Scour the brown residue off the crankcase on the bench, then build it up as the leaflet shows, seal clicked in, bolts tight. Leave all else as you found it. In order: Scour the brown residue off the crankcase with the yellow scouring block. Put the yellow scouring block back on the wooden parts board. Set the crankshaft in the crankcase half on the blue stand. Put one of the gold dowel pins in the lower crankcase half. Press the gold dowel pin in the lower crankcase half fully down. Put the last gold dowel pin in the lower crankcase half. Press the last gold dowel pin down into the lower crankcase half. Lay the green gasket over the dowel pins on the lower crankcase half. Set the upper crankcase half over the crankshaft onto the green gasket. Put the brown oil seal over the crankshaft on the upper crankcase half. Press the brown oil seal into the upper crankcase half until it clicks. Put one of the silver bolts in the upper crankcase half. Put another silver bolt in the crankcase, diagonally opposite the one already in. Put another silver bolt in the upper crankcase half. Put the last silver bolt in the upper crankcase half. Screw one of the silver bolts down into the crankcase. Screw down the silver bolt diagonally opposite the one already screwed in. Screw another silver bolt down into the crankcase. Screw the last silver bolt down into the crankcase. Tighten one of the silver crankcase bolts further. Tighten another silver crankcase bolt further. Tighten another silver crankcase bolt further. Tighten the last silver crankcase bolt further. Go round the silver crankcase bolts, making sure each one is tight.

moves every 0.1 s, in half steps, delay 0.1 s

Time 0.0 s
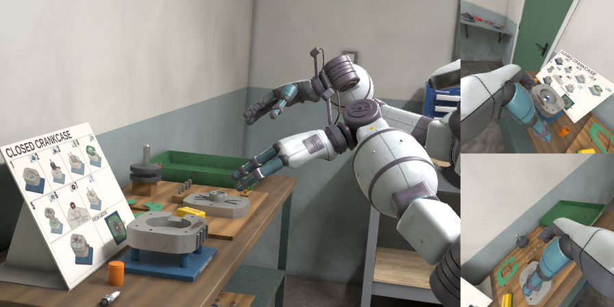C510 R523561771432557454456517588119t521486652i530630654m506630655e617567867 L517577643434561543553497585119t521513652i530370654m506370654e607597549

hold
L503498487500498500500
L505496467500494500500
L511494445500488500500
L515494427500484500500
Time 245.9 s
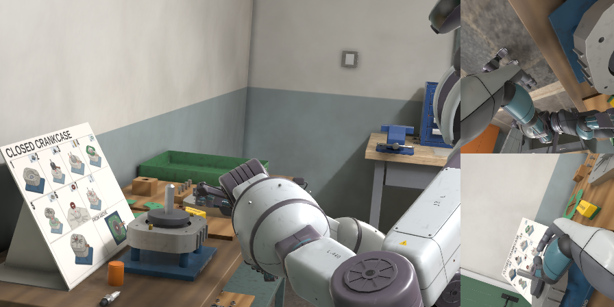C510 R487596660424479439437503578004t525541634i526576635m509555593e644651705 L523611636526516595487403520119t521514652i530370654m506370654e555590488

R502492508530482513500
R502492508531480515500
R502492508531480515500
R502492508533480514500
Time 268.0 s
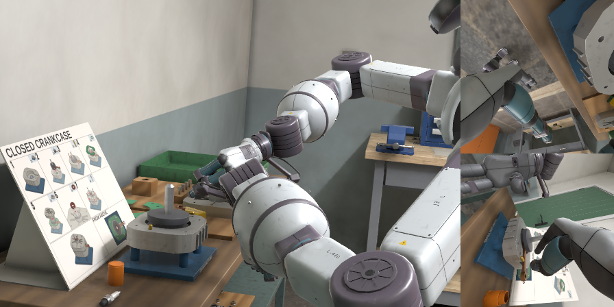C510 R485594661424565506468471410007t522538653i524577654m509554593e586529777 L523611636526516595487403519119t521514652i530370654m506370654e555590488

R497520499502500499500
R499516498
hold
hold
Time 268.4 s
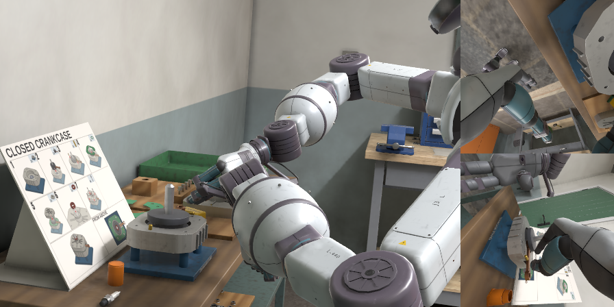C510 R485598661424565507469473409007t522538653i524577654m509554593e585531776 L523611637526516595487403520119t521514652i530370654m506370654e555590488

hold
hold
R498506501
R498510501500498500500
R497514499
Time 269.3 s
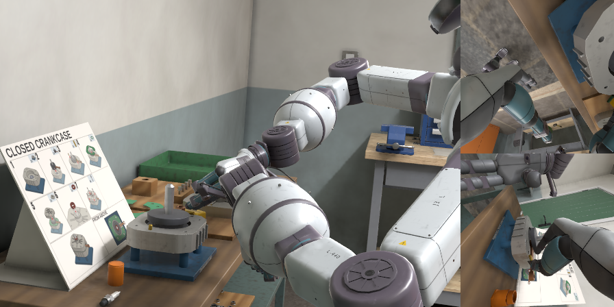C510 R484601661424565505470472409007t522538653i524577654m509554593e585534776 L523611636526516595487403520119t521514652i530370654m506370654e555590488

hold
hold
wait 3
R499502498
R498506497499500498500
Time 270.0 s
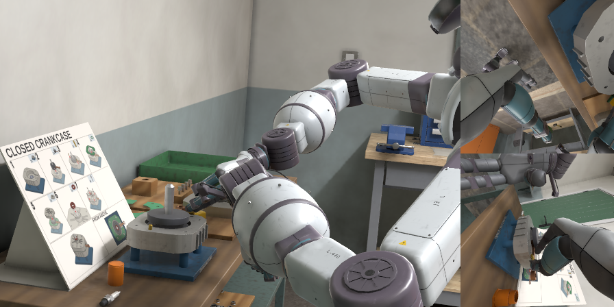C510 R484602661423564505471472408007t522538653i524577654m509554593e585535776 L523611636526516595487403520119t521514652i530370654m506370654e555590488

R498508497
R499508498
R499506498
R499506498
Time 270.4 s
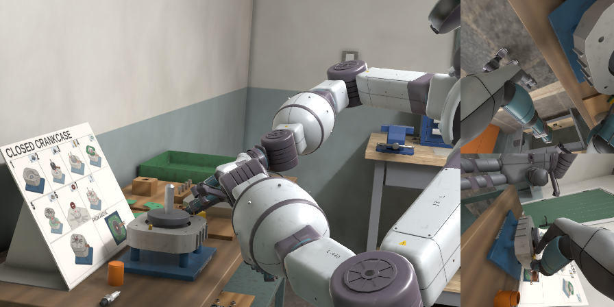C510 R484603660424565505470472409007t522538653i524577654m509554593e584536776 L523611636526516595487403520119t521514652i530370654m506370654e555590488

hold
R500504500
hold
hold
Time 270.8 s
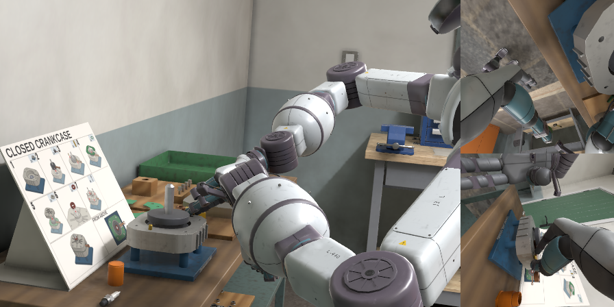C510 R484604660424565505470472409007t522538653i524577654m509554593e584537776 L523611636526516595487403520119t521514652i530370654m506370654e555590488

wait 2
Rt500502500
Rt500505500i500497500
Rt500505500
Rt500505500i501496500
Rt500505500i501496500
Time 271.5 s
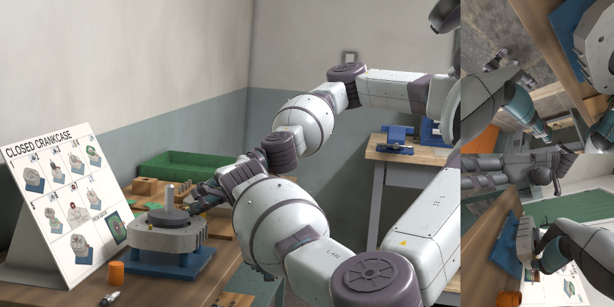C510 R484604660424565505470472409002t522542653i524575655m509554593e584537776 L523611636526516595487403520119t521514652i530370654m506370654e555590488

hold
Rt499505500i500496500
Rt500499500i500495500
Ri500495500
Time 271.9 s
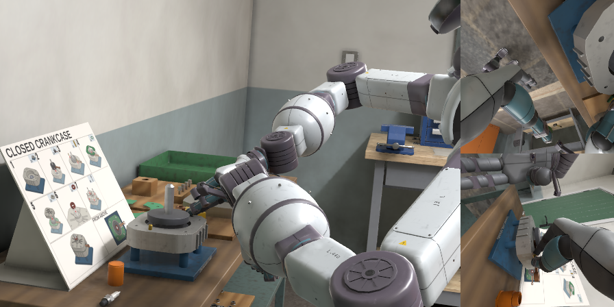C510 R484604660424565505470472409000t521546654i524573655m509554593e584537776 L523611636526516595487403520119t521514652i530370654m506370654e555590488

Rt500502499i500498499
Rt501507498i501495498m500500499
Rt501510497i501493497m500499496
Rt501508498i501492497
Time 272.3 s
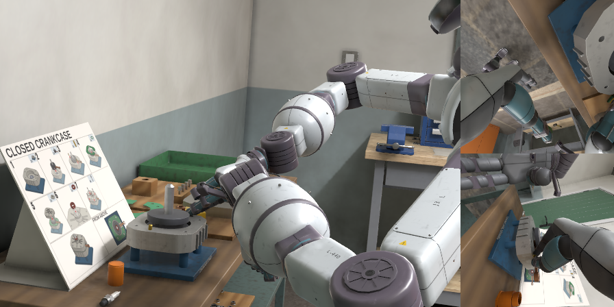C510 R484604660424564505471472409000t521547653i524572655m509554593e584537776 L523611636526516595487403520119t521514652i530370654m506370654e555590488

Rm500500496
Ri501493498m500500496
Rm500500496
Rm500500496
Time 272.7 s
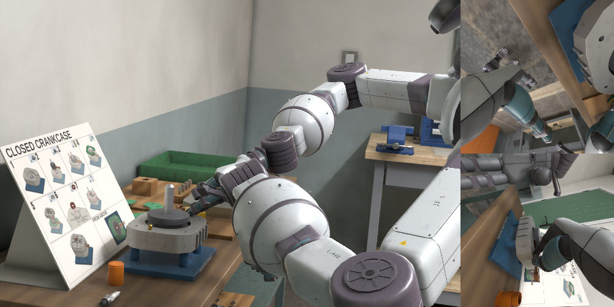C510 R484604660424564505471472409000t521548653i524571655m509554588e584537776 L523611636526516595487403520119t521514652i530370654m506370654e555590488

hold
Rm500500496
hold
Rt501507498i502490497m500500496
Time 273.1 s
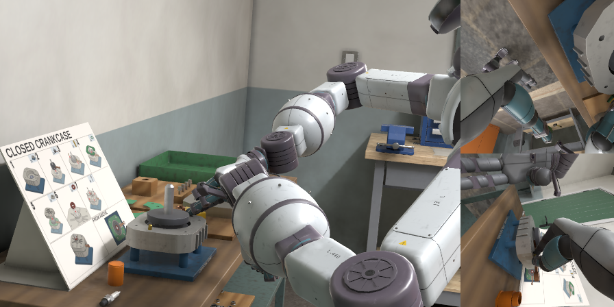C510 R484604660424564505471472409000t521549653i524571655m509554583e584537776 L523611636526516595487403520119t521514652i530370654m506370654e555590488

R498500501t501508498i502489497m500501497
hold
R500498500m500502499
R500498500502498499500t501506498i501494498m500501499
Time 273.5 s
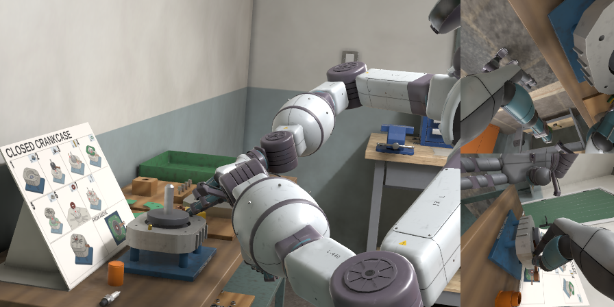C510 R484604660424565505471472409000t521548653i525570655m509555579e584537776 L523611636526516595487403520119t521514652i530370654m506370654e555590488

Rt501505498m500501500e495486496
Rt501504499i500496499m500500502
Rm500499503
Rm500499503
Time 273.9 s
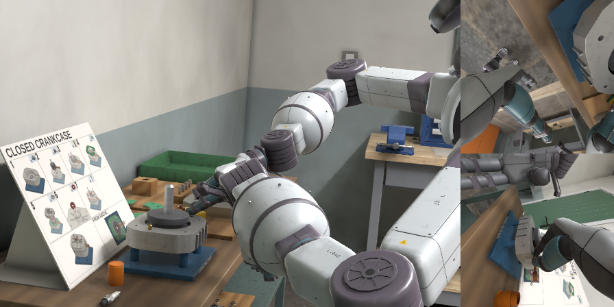C510 R484604660424565505471473408000t521548653i524571655m509556580e584535776 L523611636526516595487403520119t521514652i530370654m506370654e555589488

Rm500499503
R500498500
hold
R500498500498502501500
R500498500
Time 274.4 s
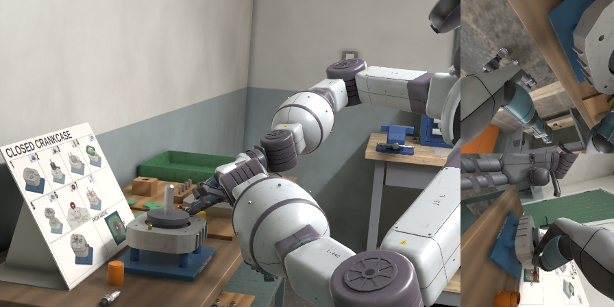C510 R484604660424565505471473408000t521548653i524571655m509555583e584535775 L523611636526516595487403520119t521514652i530370654m506370654e555589488

R500496500
hold
hold
hold
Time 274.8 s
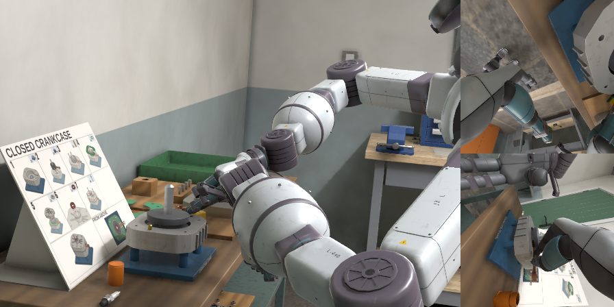C510 R484603660424565505471472409000t521548653i524571655m509555583e584535776 L523611636526516595487403520119t521514652i530370654m506370654e555589488

R500498500
R500496500
R501494497
R501494497
R501494497497504499500
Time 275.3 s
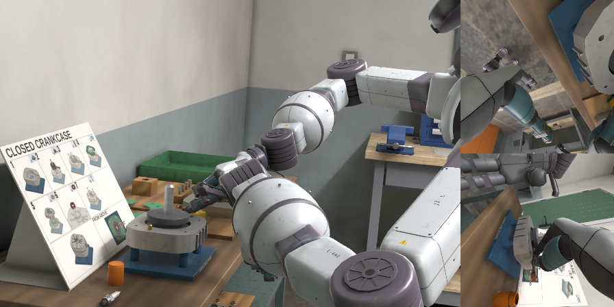C510 R484602660424565505470472409000t521548653i524571655m509555583e584535776 L523611636526516595487403520119t521514652i530370654m506370654e555589488

R500494500492508498500
R500492500485512494500
R500492500483514494500
R499492498480516493500
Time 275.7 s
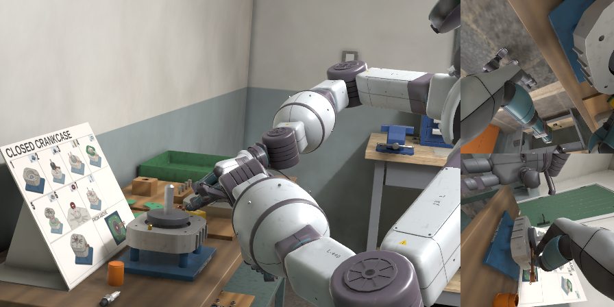C510 R484601659425566505466468412000t521548653i524571655m509555583e584536776 L523611636526516595487403520119t521514652i530370654m506370654e555589488

R499490498480516493500
R499490498480516493500e502518499
R499492498480518493500e500516500
R499492498480518493500
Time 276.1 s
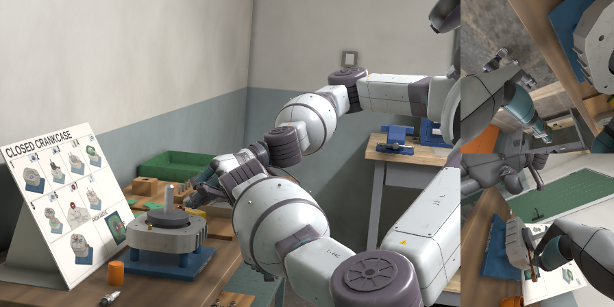C510 R484599659430571504454459421000t521548653i524571655m509555583e585540776 L523611636526516595487403520119t521514652i530370654m506370654e555589488

R499492498478518494500
R497492499477520492500
R500498500476520490500i501495498
R500498500477520492500
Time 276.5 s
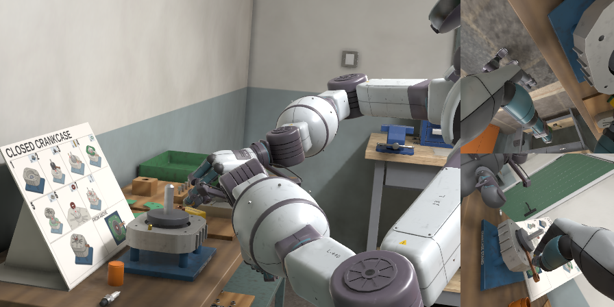C510 R484598659434575502442450435000t521548653i524571655m509555583e585545776 L523611636526516595487403520119t521514652i530370654m506370654e555589488

R500498500477520492500i501496499
R499498498475520491500e497522495
R499498498475520491500
R500500500475522491500
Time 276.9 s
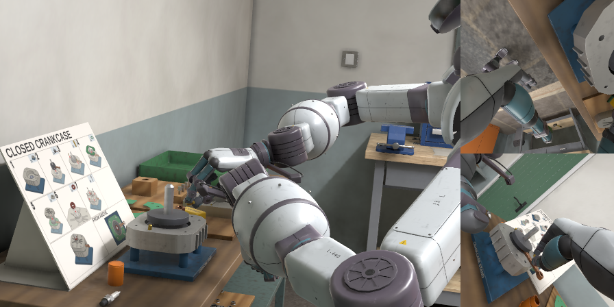C510 R484598659439579497431445453000t521548653i525571655m509555583e585550775 L523611636526516595487403520119t521514652i530370654m506370654e555589488

R500500500476522490500
R498500501476522490500
R498500501475522491500
R499500503475522491500
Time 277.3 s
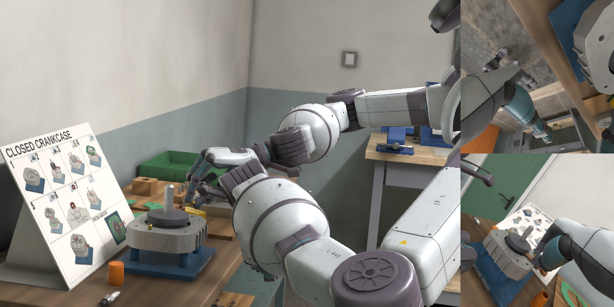C510 R484598658444582492421444474000t521548653i525571655m509555583e584555774 L523611636526516595487403520119t521514652i530370654m506370654e555589488

R501500502475522491500e494516494
R501500502476520490500
R500502500476520490500
R499502503476522490500
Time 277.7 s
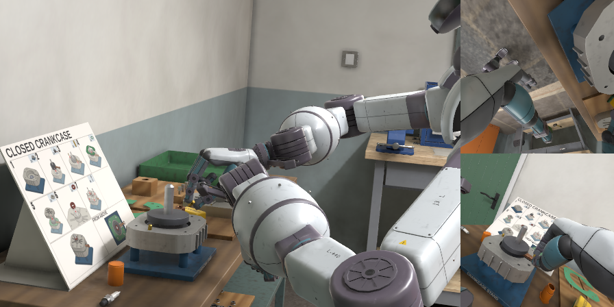C510 R484598659448584485415447497000t521548653i525571655m509555583e584559773 L523611636526516595487403520119t521514652i530370654m506370654e555590488

R499502503476522490500
R499500503477522492500
R501504502477520492500
R501502502477520492500
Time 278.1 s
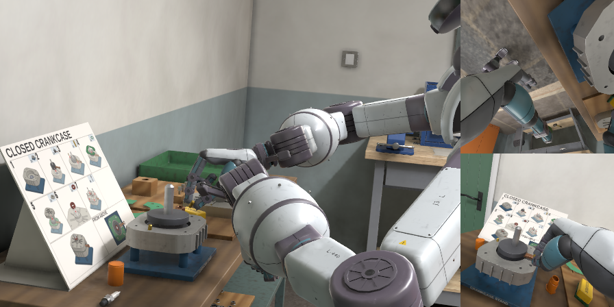C510 R484598659451584478413454518000t521548653i525571655m509555583e583564771 L523611636526516595487403520119t521514652i530370654m506370654e555590488

R501504502476520490500e495514491
R499502503476520490500
R499504503477520492500
R501504502479518491500
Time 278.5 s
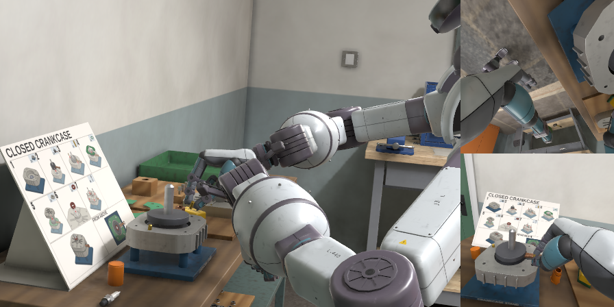C510 R484599659452583470415464538000t521548653i525571655m509555583e582567770 L523611636526516595487403520119t521514652i530370654m506370654e555589488

R500502500480518493500
R500502500480518493500t502505499
R500504500480516493500e495512491
R501502502483516494500
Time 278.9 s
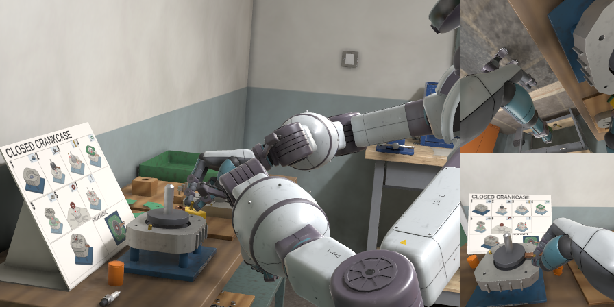C510 R484599659452580464419476553000t521548653i525571655m509555583e582572768 L523611636526516595487403520119t521514652i530370654m506370654e555589488

R501504502483516494500
R501504502484514493500
R499502503484514493500
R500502500485512494500
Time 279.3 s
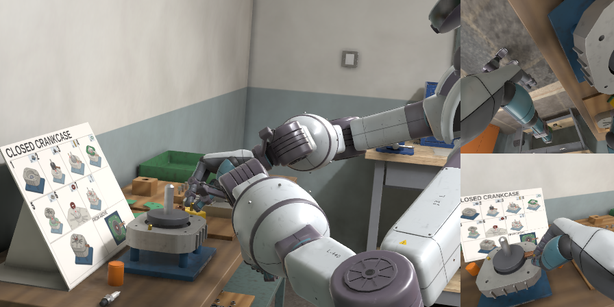C510 R484600659452578459424487564000t522548654i525571655m509555583e582574766 L523611636526516595487403520119t521514652i530370654m506370654e555589488

R500504500485512494500
R500502500488510495500
R500502500491510496500
R500500500494506497500
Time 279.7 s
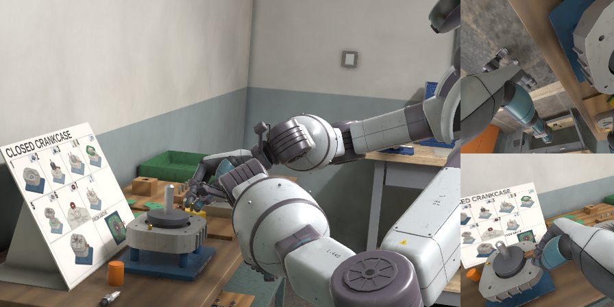C510 R485600659452575455429497571000t522548654i525571655m509555583e581577765 L523611636526516595487403520119t521514652i530370654m506370654e555589488

hold
hold
hold
R500502500e499494503
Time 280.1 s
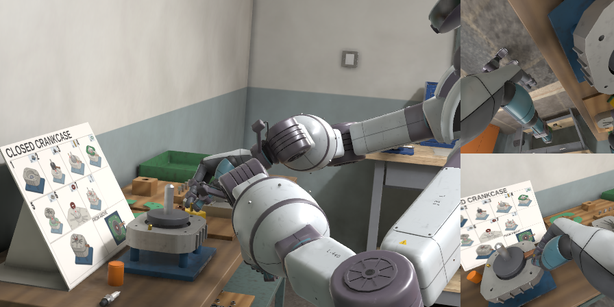C510 R485600659451575454431500573000t522548654i525571655m509555583e581578765 L523611636526516595487403520119t521514652i530370654m506370654e555589488

R502504499
R502504499
R500504500499500498500
R500504500
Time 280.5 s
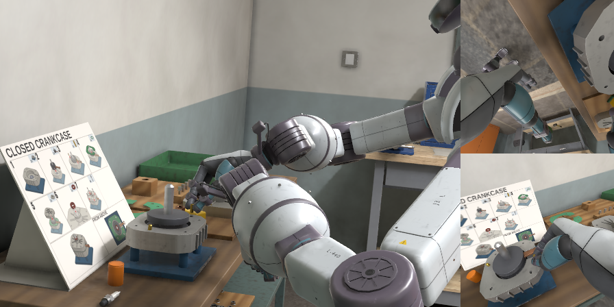C510 R485601659452575454431500573000t522548654i525571655m509555583e581577765 L523611636526516595487403520119t521514652i530370654m506370654e555589488

R500506500499500498500
hold
R499504498499500498500
R501504497
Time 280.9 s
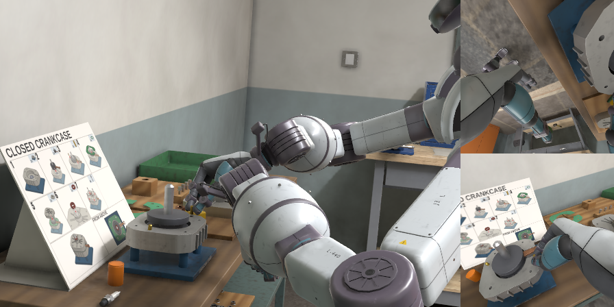C510 R485602659452575454431501573000t522548654i525571655m509555583e581578765 L523611636526516595487403520119t521514652i530370654m506370654e555589488

hold
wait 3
R498502501
R498504501
R500504500
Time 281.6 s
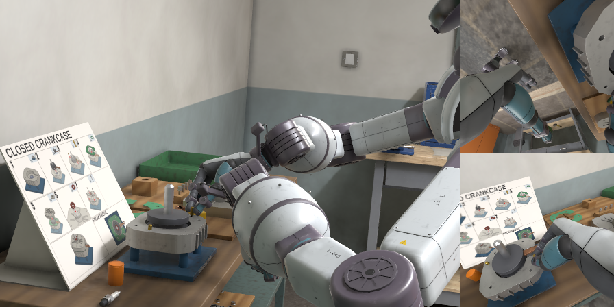C510 R485602658453575454431501573000t522548654i525571655m509555583e581578764 L523611636526516595487403520119t521514652i530370654m506370654e555589488

R500504500
hold
R500504500
hold
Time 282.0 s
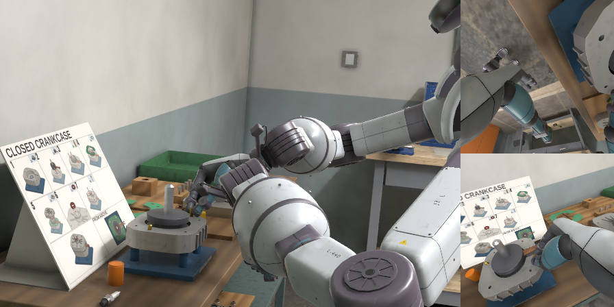C510 R485603658453575454431501573000t522548654i525571655m509555583e581578764 L523611636526516595487403520119t521514652i530370654m506370654e555589488

R500500500
Rt499505498i500495498
Rm500500499
hold
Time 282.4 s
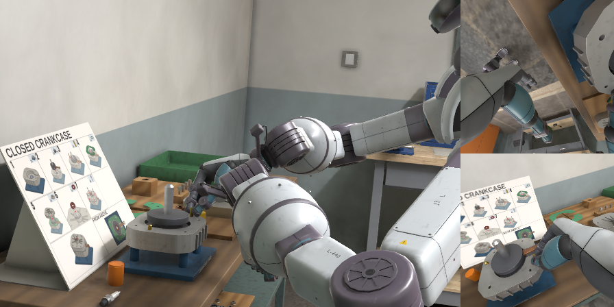C510 R485603658453575454431501573000t523548654i524571655m509555583e581578764 L523611636526516595487403520119t521514652i530370654m506370654e555589488

hold
hold
hold
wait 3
R502502499
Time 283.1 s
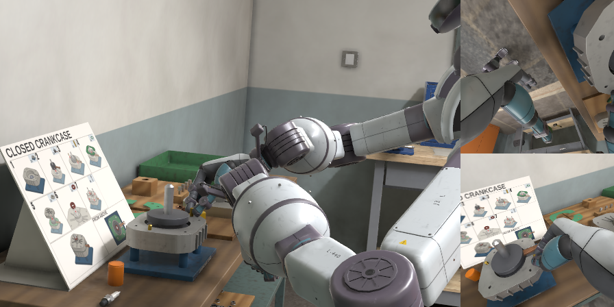C510 R485603658453575454431501573000t522548653i524571655m509555583e581578764 L523611636526516595487403520119t521514652i530370654m506370654e555589488

R502504499
R500504500
R500506500t499506498i501493498m500501499
Rt499507498i501492498m500501498
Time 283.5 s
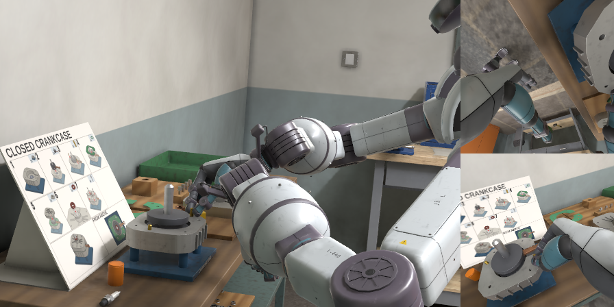C510 R485603658453575454431501573000t523548653i524571655m509555583e582579764 L523611636526516595487403520119t521514652i530370654m506370654e555589488

R500500500t499508497i502491497m500501497
Rt499509497i501491497
Ri501494498m500500498
hold
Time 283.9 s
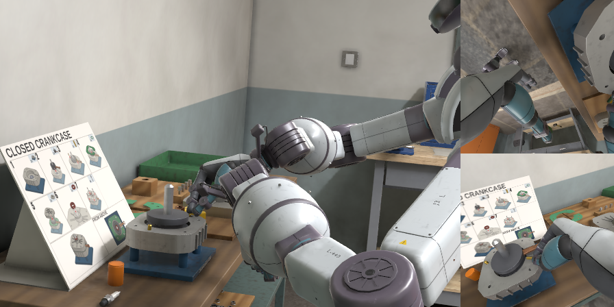C510 R485603658453575454431502573000t523551652i525567654m509556579e582579764 L523611636526516595487403520119t521514652i530370654m506370654e555589488

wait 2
R497490499i501493498
R497482499t500507498
R498480497503500498500t500503499i501496498m500500502
R498488497506500494500t499495500i500503500m500500506
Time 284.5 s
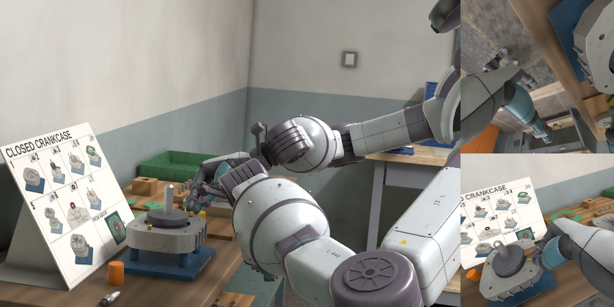C510 R484601658453575454431501573000t522551652i525567654m509556579e581578764 L523611636526516595487403520119t521514652i530370654m506370654e555589488

R497492495511500491500t499490501i499508501m500497510
R494496494516500487500t499490501i499508501m499499511
R493496492520498482500m499500508
R491496491523498480500m500500503e447466470
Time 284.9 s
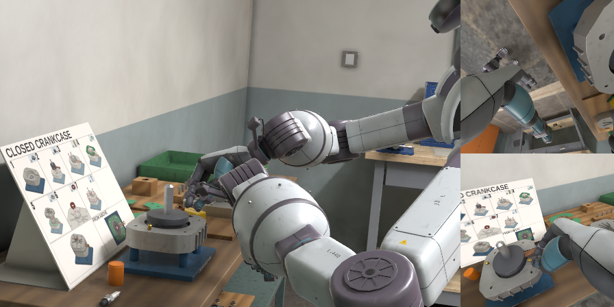C510 R484600658457581459431500573000t521543653i524574655m509553588e576575761 L523611637526516595487403520119t521514652i530370654m506370654e555589488

R491496489525498479500m500500502e444462465
R491496489525500479500m500500501e444464460
R491496489525500479500
R491498489527498478500
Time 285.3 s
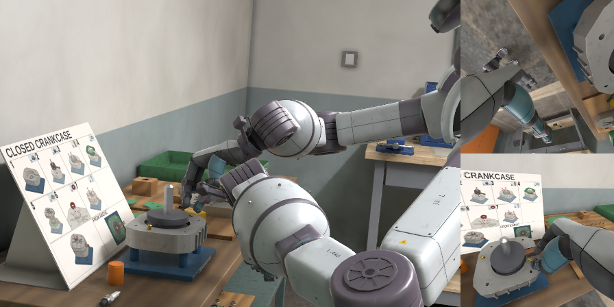C510 R483600656470591473430498572004t521541653i524576655m508554593e565569755 L523611636526516595487403519119t521514652i530370654m506370654e555589488

R491498489527498478500
R491498489525498479500e449462453
R491498489525500479500e450448455
R490498490525500479500e450432455
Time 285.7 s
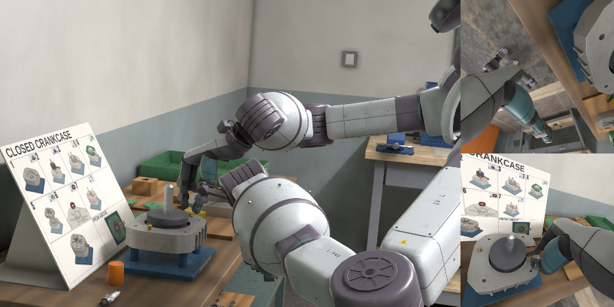C510 R482600655482598487430496571004t521541653i524576655m508554593e555563746 L523611636526516595487403520119t521514652i530370654m506370654e555589488

R489498488525498479500e453424453
R491500489525498479500e456426449
R491498489523498480500e460428449
R492500490520500482500t500501500e466432450
